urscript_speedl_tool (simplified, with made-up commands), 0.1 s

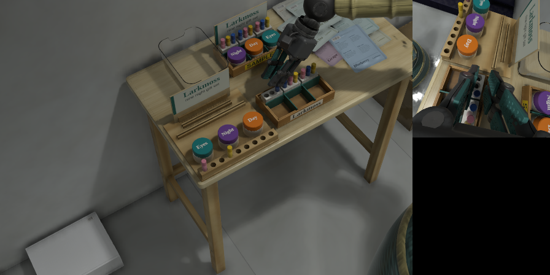R 107 1210 1055, -50 82 -29, -50 0 86, 20. Camera 1324, -5 81 58, 100 6 0

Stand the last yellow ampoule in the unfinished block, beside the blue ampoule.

speedl(in_tool([0.115, -0.052, 0.019, 0.00, 0.00, 0.00]), a=5)
rq_move(202)
